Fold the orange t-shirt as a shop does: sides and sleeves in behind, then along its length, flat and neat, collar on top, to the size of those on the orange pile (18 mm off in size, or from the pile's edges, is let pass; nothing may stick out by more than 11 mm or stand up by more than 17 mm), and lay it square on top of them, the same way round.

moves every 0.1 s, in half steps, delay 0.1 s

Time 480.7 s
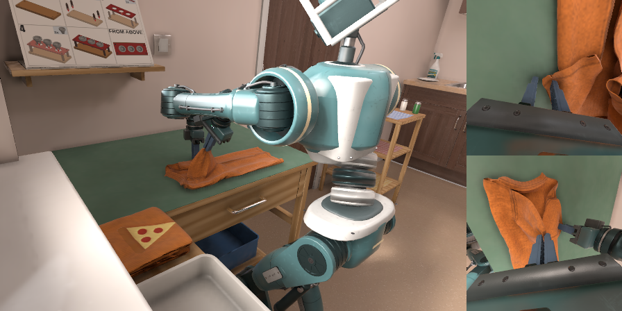C523 R484604502469588535436453560004e550543538 L470631532504600492534491406026e463555464

hold
L500500500498500500488
hold
hold
hold
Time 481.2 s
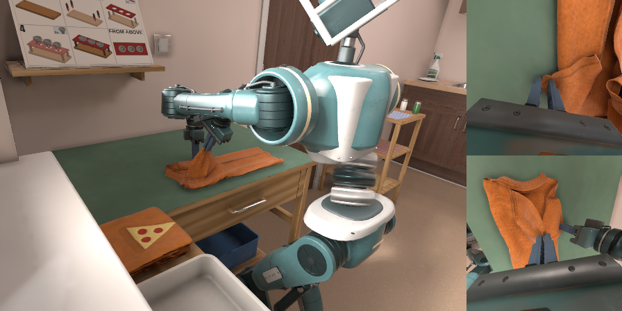C523 R484604502469588535436453560004e550543538 L470631532504600491534490406014e463555465

L500502498
hold
L500504500
L500504500
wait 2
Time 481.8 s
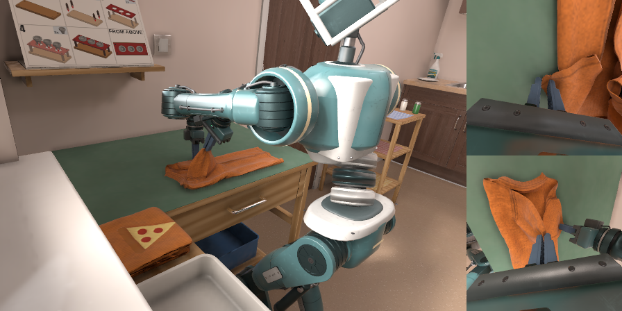C523 R484604502469588536436453560004e550543538 L470631532504600491534490406014e463555465

hold
hold
L500504500500500500493
L500504500500500500493
L500502500500500500493
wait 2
L500504500502500500495
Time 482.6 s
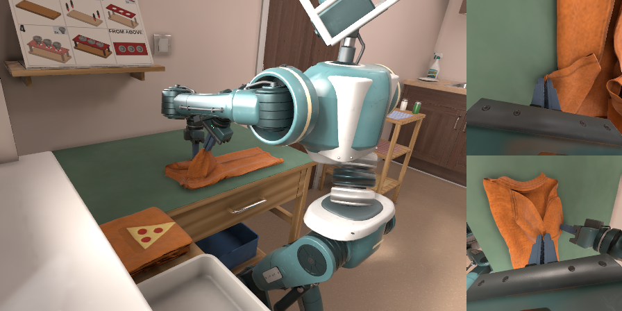C523 R484604502469588536436453560004e550543538 L470631532504600491534490406004e463555465

hold
L498502500
hold
hold
L500504500
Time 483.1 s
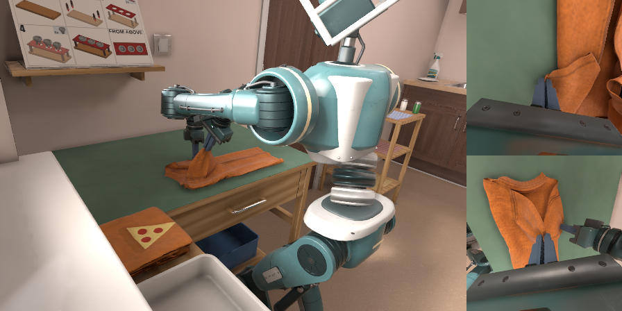C523 R484604502469588536436453560004e550543538 L470631532503600492534491406002e463555464

hold
L500502500
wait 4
L500504500
hold
hold
L500498500
L498492500
L496484499
R502500502 L496478499
R502500502500502498500 L494468499
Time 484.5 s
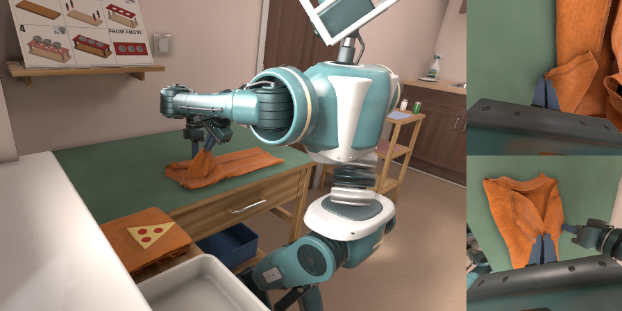C523 R484604502469588535436453560004e550543538 L469628531503600492534491406002e463555464

L493462496500498502500
L493458494498496502500
L493456492496496499500
L493454492497494497500
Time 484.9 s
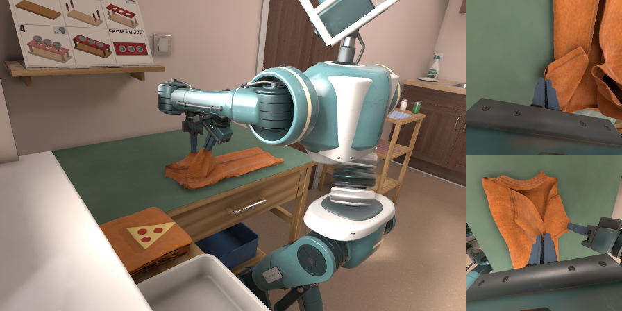C523 R484604502470588536436453561004e550543537 L468620531503600491535491407002e461551463

L494454489496492499500
L495450485496492499500
L495450485496492499500e491470486
L497454485498494498500
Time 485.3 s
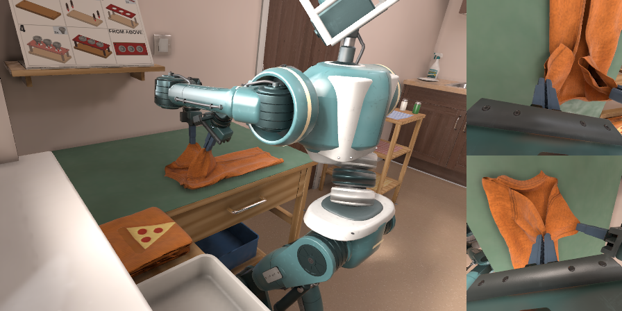C523 R484604502470588536436453561004e550543537 L467610528505599489540488409002e460547461

R500500500 L497462487498496500500
L498470489498496500500
L499480494498496500500
L499490496
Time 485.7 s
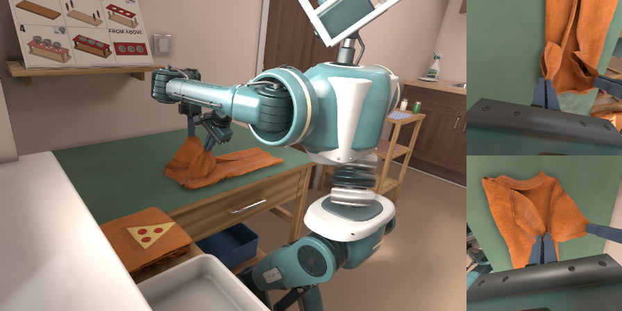C523 R484604502470588536436453561004e550544537 L466603526506599488543487411002e458542458

hold
hold
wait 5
R497500503 L500496500
R494502507498500500500 L498490502498500500500
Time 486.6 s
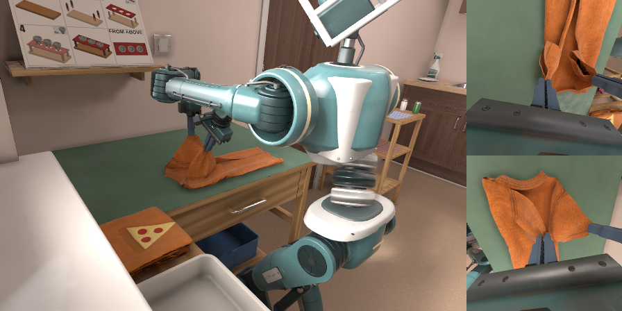C523 R484604502470588536436453561004e550544537 L466602525506599487544486411002e458541458

R490504510 L496484501497500497500
R487506514 L493482503497500497500
R482512517500498500500 L493480503495500497500
R481516521498498500500 L493480503495500497500
